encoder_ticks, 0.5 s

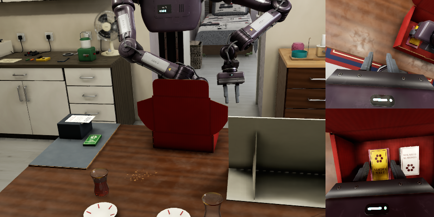R joints 37 -2 -69 55 -36 -66 117, 490 62 36, 33 -11 -94, -30 -95 1, 56. L joints 30 69 -70 123 -36 -50 111, 388 232 145, 44 -1 -90, -1 -100 0, 34. Torso joints 852. Base. Camera 1788 -88 658, -93 1 -35, 3 100 -5
2475,2023,1258,2676,1635,1302,3381,56,2390,2836,1251,3451,1633,1485,3316,34,852,0,0,2048

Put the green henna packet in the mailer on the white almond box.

2416,2059,1435,2859,1459,1140,3413,73,2390,2835,1251,3451,1633,1484,3316,34,852,0,0,2048
